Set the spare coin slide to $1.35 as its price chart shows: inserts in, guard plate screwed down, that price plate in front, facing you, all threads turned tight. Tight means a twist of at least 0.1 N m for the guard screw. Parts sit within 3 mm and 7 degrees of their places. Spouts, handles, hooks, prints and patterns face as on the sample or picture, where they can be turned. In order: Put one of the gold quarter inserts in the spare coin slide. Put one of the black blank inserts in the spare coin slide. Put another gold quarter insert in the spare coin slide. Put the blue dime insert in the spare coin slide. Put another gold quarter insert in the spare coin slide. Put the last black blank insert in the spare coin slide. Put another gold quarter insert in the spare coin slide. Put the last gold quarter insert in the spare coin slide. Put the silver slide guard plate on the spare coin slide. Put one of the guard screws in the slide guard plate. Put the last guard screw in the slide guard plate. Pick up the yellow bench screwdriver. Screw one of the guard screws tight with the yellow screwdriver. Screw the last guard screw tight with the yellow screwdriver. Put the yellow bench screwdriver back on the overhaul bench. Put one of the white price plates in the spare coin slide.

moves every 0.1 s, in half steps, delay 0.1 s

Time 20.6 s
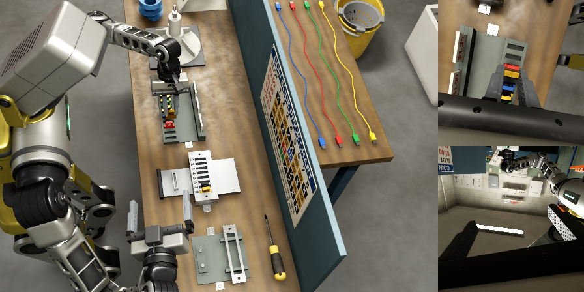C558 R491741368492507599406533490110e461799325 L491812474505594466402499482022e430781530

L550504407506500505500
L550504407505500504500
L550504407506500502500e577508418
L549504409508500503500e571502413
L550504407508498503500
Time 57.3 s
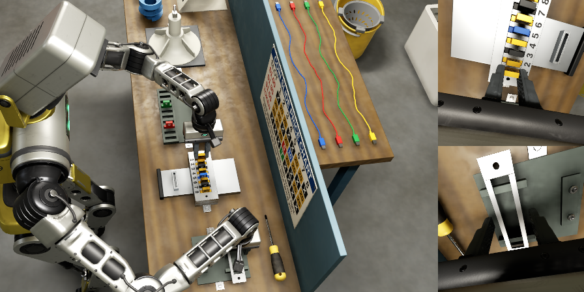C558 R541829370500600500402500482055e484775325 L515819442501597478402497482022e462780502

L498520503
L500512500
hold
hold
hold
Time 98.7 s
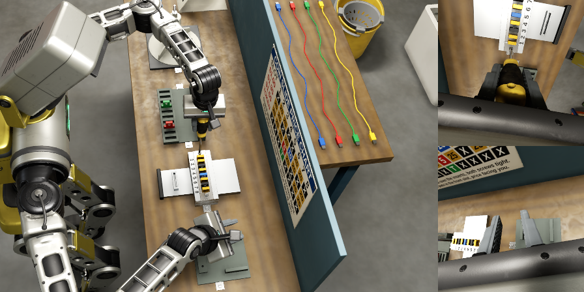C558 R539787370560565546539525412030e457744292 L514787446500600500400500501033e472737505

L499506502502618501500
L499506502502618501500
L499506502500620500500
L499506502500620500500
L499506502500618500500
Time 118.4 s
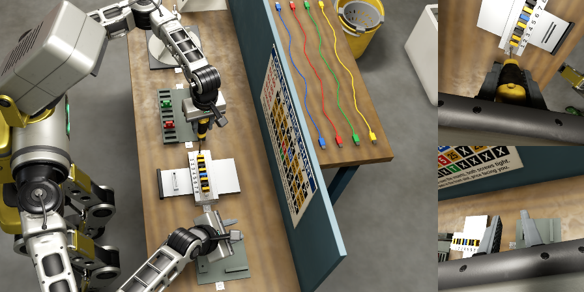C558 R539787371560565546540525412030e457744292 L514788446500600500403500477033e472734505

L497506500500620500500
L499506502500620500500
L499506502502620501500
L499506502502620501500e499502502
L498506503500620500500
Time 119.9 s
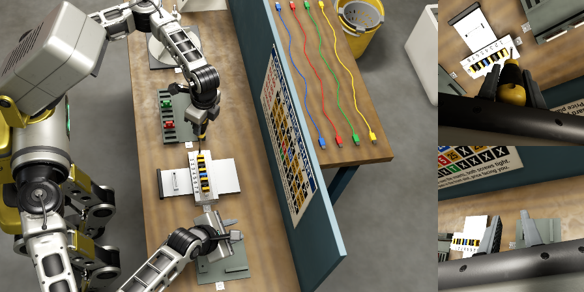C558 R539787370561565546539525412030e457744292 L513788447500600500551500586033e472737506

L500478500500468500500
L500470497500446500500
L501470496500424500500e502472491
L502470491500408500500e502474491
L504474485500400500500e504478485
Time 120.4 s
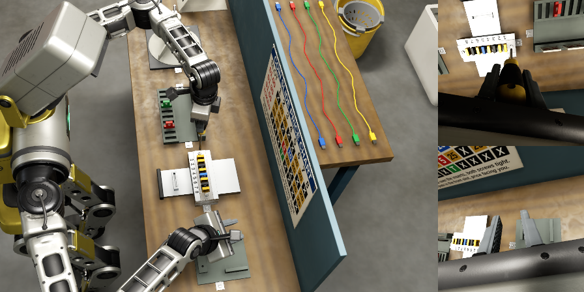C558 R539787370560565546539525412030e457744292 L513782446500600500507500600033e472734505

L503480480500398500500
L507488475500396500500
L507494472500396500500
L508498471500398500500
L508498471500398500500
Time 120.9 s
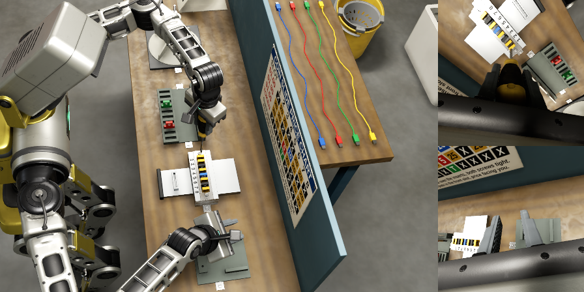C558 R539787371560565546539525412030e457744292 L515778440500600500423500564033e474729500

L507498472500396500500
L507500472500396500500
L507500472500398500500
L507500472501398498500
L507500472501398498500
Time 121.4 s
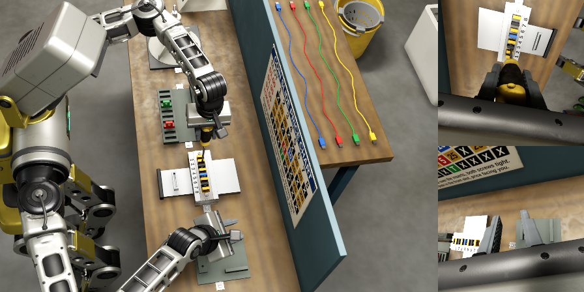C558 R539787371560565546539525412030e457744292 L517778432499600500403499476033e476727493

L505500474500396500500
L505500474500396500500
L504500472500398500500e503484474
L505500474501398498500
L505498474501398498500
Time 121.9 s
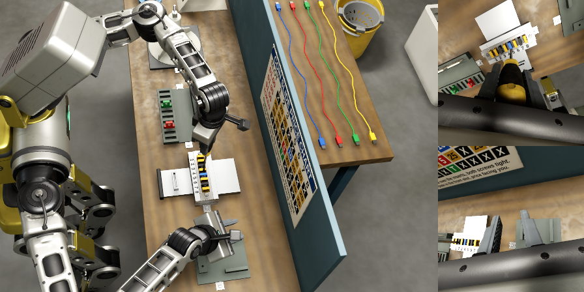C558 R539786370560565546539525412030e457744292 L518778425499600500463500407033e478725485

L504500472500396500500
L504500472498396499500
L504500472498398499500
L504498472500398500500
L504502472500398500500
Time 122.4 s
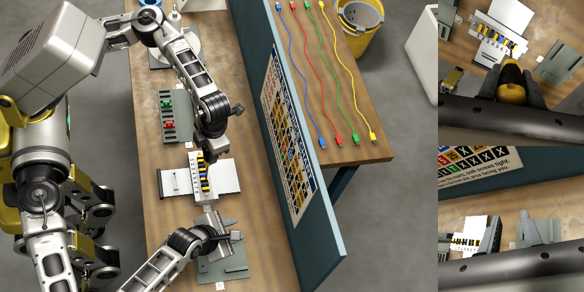C558 R539787371560565546539525412030e457744292 L519778418500600500554500416033e478722478

L504508472500398500500
L500514477500396500500
L501518483500402500500
L501524488500436500500
L501524493500474500500
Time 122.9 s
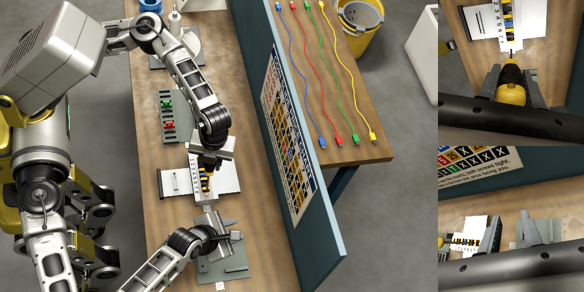C558 R539787370560565546539525412030e457744292 L520782412500600500599500490033e478721471

L500516497500494500500
hold
hold
hold
L499504502
L499508502
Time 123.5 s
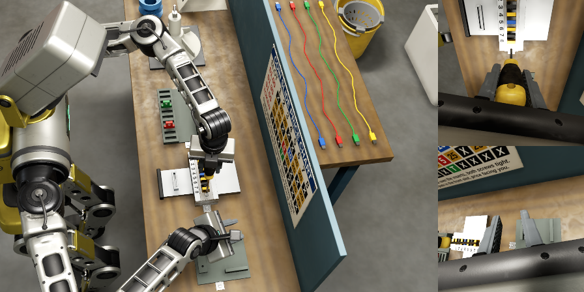C558 R539787371560565546539525412030e457744292 L520785411500600500600500495033e479722470

L500514500
L500516500500506500500
L500510500500544500500
L502504501500586500500
L502504501502608501500
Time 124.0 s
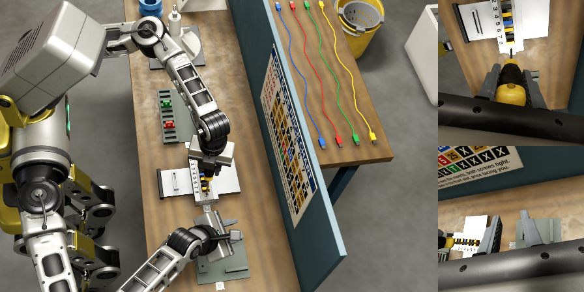C558 R539786370561565546539525412030e457744292 L520787411500600500597500474033e479724470

L502506501502614501500
L502506501500614500500
L502506501500614500500
L501506498502612501500
L501506498502612501500
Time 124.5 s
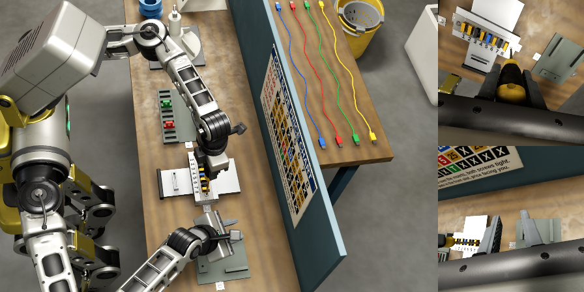C558 R539787371560565546539525412030e457744292 L520787411501600500528499404033e480727471

L501506498502614501500
L500506500502614501500
L500506500502614501500
L500506500502614501500
L500506500502612501500
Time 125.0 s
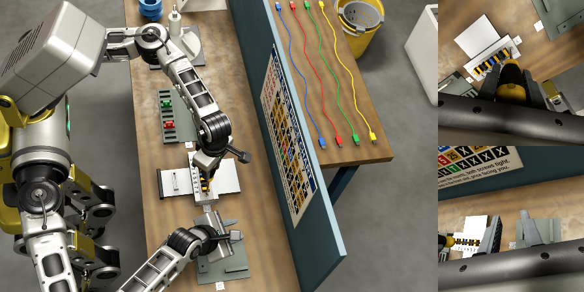C558 R539787370560565546539525412030e457744292 L521787411500600500433500426033e480730471

L498506499502612501500
L497506500502614501500
L497506500502614501500
L497506500502614501500
L497504500502614501500
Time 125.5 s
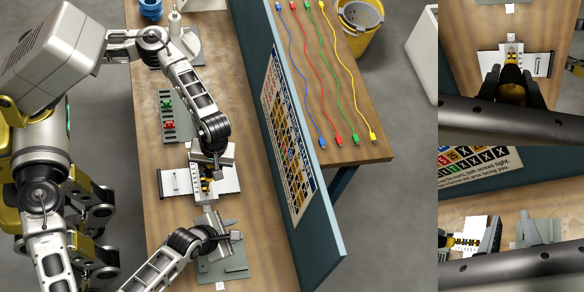C558 R539787370560565546539525412030e457744292 L520787410500600500402500519033e481732471

L499504502502612501500
L498506503502612501500
L498506503500614500500
L498506503500614500500
L499506502502614501500
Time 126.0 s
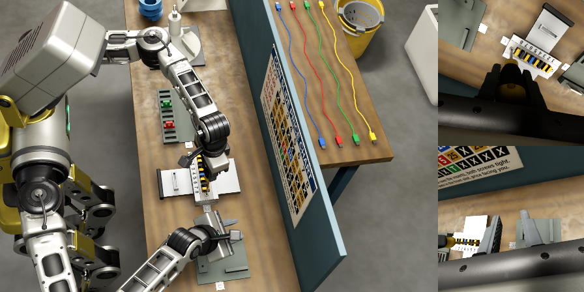C558 R539786371561565546540525412030e457744292 L520787410500600499466501594033e481734471

L499504502502612501500
L499504504502612501500
L499506504500606500500
L500504503500568500500
L499504502502526501500
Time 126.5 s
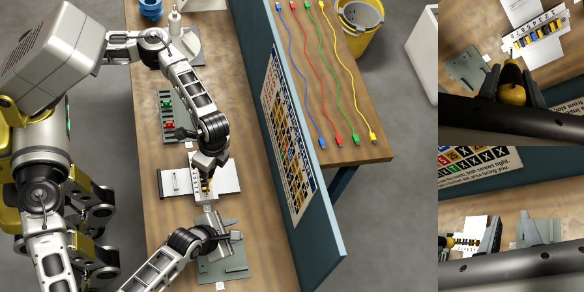C558 R539786371560565546540525412030e457744292 L519787411500600500558500582033e481735472

hold
hold
L500498500500498500500
L500490500500486500500
L500490500500448500500
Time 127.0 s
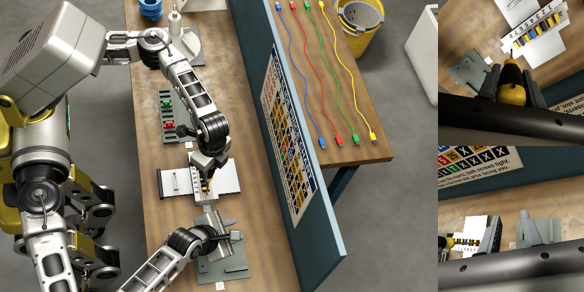C558 R539787371560565546539525412030e457744292 L519787411500600500560500580033e481735472

L501494498500408500500
L501498498500388500500
L501500498500384500500
L501500498500384500500e498486496
L504498498500384500500
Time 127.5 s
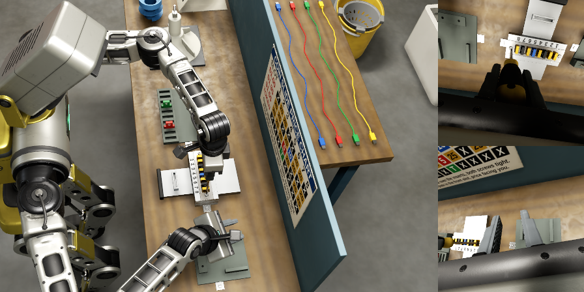C558 R539787370560565546539525412030e457744292 L520786411500600500477500597033e481733471

L504498498500384500500
L501500498500386500500
L502500501498386499500
L503500502500384500500
L503500502500384500500
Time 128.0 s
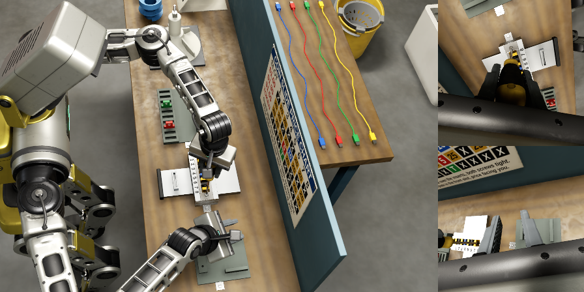C558 R539787370560565546539525412030e457744292 L520786410500600500404500528033e480731470

L502500501500384500500
L500498503500384500500
L500498503500384500500
L500500503501384498500
L499500502501384498500
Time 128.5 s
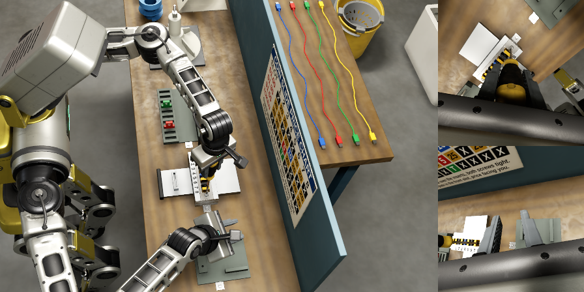C558 R539787371560565546539525412030e457744292 L521786411500600500429500429033e480729471

L499500502500384500500
L499500502500384500500
L499500502500384500500
L499498502500384500500
L497500500500384500500
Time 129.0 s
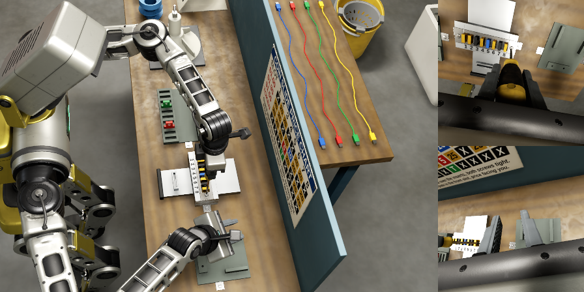C558 R539787370560565546539525412030e457744292 L521786411500600500527500404033e480727471

L497500500500392500500
L497508500500432500500
L500514500500482500500
L502512501500544500500
L502506501500592500500
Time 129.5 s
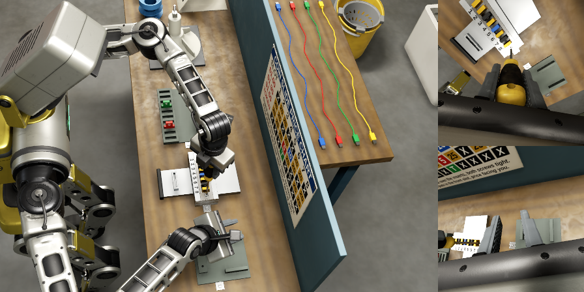C558 R539786370560565546539525412030e457744292 L520787412500600500575500434033e479725471

L503506500502614501500
L503506500502620501500
L501506498502620501500
L500506500500620500500
L500506500500622500500
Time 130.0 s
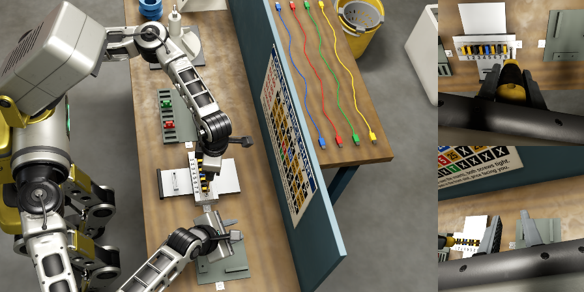C558 R539787370560565546539525412030e457744292 L521787411500600500482500402033e480728471

L500506500502622501500
L500506497502620501500
L498506499502620501500
L498506499502620501500
L498506499502620501500
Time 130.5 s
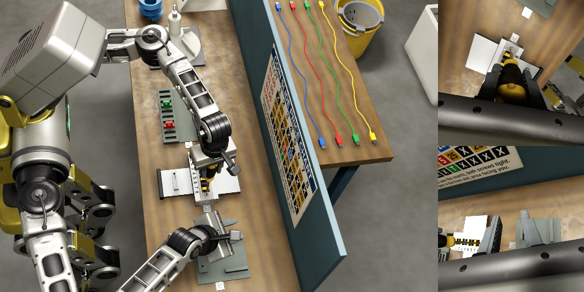C558 R539787370560565546539525412030e457744292 L521787410500600500404500471033e480731470

L497506500502620501500
L499506502500620500500
L498506503500620500500
L499506502502622501500
L499506502502622501500
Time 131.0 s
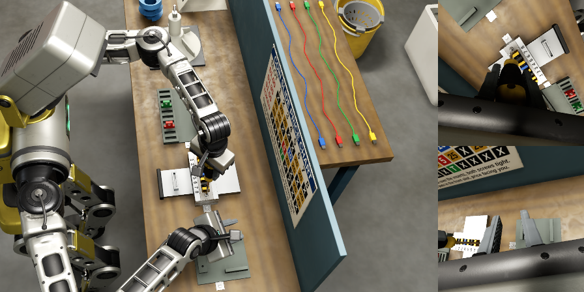C558 R539786371560565546540525412030e457744292 L520787410500600499429501571033e481733471

L498506503502620501500
L498506503500620500500
L498506503500620500500
L499506504500620500500
L500506503502612501500
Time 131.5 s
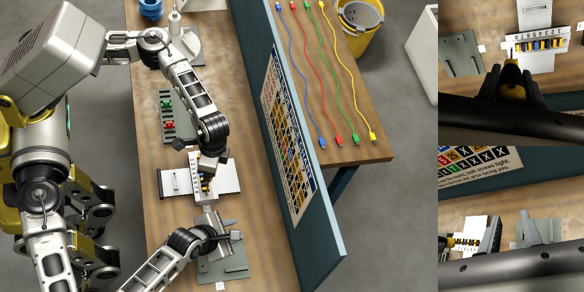C558 R539787371560565546540525412030e457744292 L520787411500600500530500596033e481734472

L500506503502572501500
L499506502500530500500
hold
hold
L500498500502496501500
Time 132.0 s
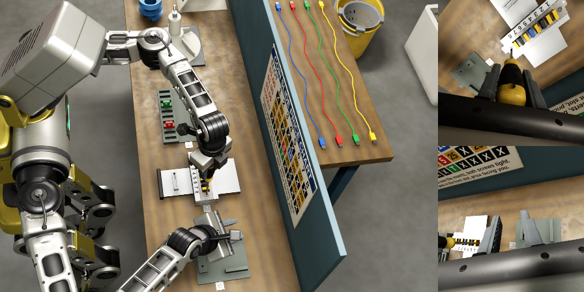C558 R539786371560565546540525412030e457744292 L519787411500600500567500574033e481735472

L500490500502486501500
L500490500500448500500
L501494498500408500500
L501500498500388500500
L501500498500386500500e498488499
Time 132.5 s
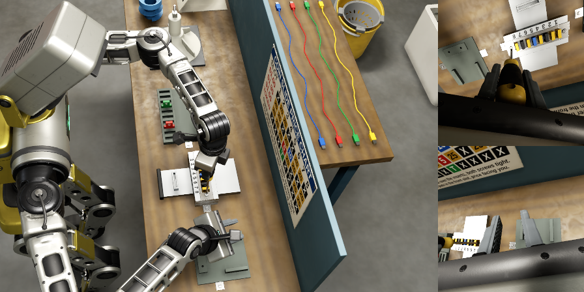C558 R539787371560565546539525412030e457744292 L520786411500600500525500597033e481734471

L501500498500384500500
L502498497500384500500
L504500498500384500500
L503500500500384500500
L502500501500384500500
